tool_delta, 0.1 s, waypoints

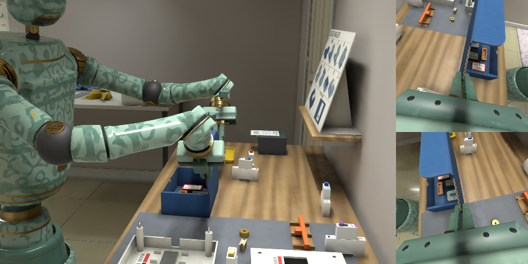R 24 389 1074, 14 76 64, 99 -5 -15, 6. L 68 390 1366, -5 77 -64, -99 6 15, 6. Base. Camera 533, 0 25 97, 100 -1 0

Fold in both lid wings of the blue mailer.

R500500500500500500494 L500500500500500500494 B500500500
